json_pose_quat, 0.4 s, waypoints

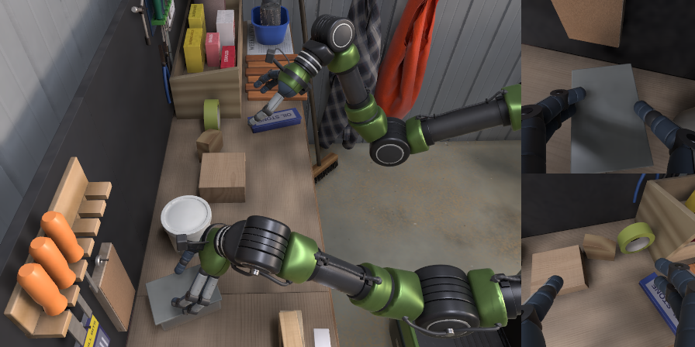R 740 -299 183, 69 -18 -70, -18 -98 8, 109, tips 0 -64 146, 12 62 147, -12 63 147. L 893 123 73, 63 19 -75, 19 -98 -9, 62, tips 0 40 145, 12 -34 146, -12 -46 147. Camera 747 500 779, -1 -69 -73, -100 2 -1
{"right": {"position": [0.740, -0.299, 0.183], "rotation": [0.072, 0.921, -0.068, 0.377], "gripper": 0.109, "thumb": [0.000, -0.064, 0.146], "index": [0.012, 0.062, 0.147], "middle": [-0.012, 0.063, 0.147]}, "left": {"position": [0.893, 0.123, 0.073], "rotation": [0.073, -0.933, -0.074, -0.344], "gripper": 0.062, "thumb": [0.000, 0.040, 0.145], "index": [0.012, -0.034, 0.146], "middle": [-0.012, -0.046, 0.147]}}

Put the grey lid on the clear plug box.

{"right": {"position": [0.739, -0.299, 0.183], "index": [0.012, 0.063, 0.147]}, "left": {"position": [0.892, 0.123, 0.054], "rotation": [0.070, -0.934, -0.075, -0.341], "gripper": 0.048, "thumb": [0.000, 0.033, 0.144], "middle": [-0.012, -0.035, 0.146]}}
